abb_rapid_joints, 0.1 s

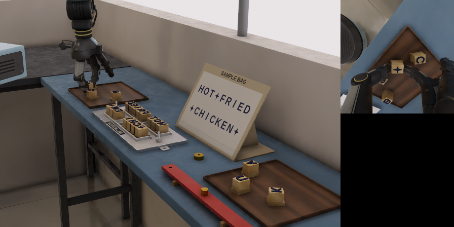R joints -1 43 9 115 -21 17 20, 665 90 44, 10 1 -99, 99 13 11, 24, tips 0 -25 175, 30 112 167, 0 22 178, -30 112 167. Torso joints 556. Camera -701 -1039 535, 82 47 -33, 50 -87 0
MoveAbsJ [-1.4,43.3,8.6,115.4,-21.1,16.5,19.8], vmax, fine, tool0;
g_MoveTo 24.3;
Set_thumb [0.0,-25.3,175.4];
Set_index [30.3,112.2,166.6];
Set_middle [0.0,22.2,177.7];
Set_ring [-30.3,111.6,167.5];
Set_torso [556.5];

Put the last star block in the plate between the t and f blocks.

MoveAbsJ [-0.2,40.7,10.0,115.9,-20.4,18.8,18.7], vmax, fine, tool0;
g_MoveTo 9.5;
Set_thumb [0.0,-12.6,171.5];
Set_index [30.3,104.1,171.6];
Set_middle [0.0,4.1,170.7];
Set_ring [-30.3,104.8,171.9];
